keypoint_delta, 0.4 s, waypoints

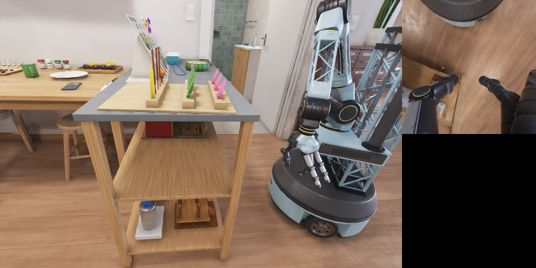R 445 516 663, 1 100 -1, 49 -1 -87, 45, tips 0 -35 176, 30 125 157, 0 33 178, -30 125 157. Base. Camera 1072, 2 48 87, 100 -5 0

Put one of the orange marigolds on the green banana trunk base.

R459592498547499504496499497t500501500i500500500m500500500r500500500 B500500500
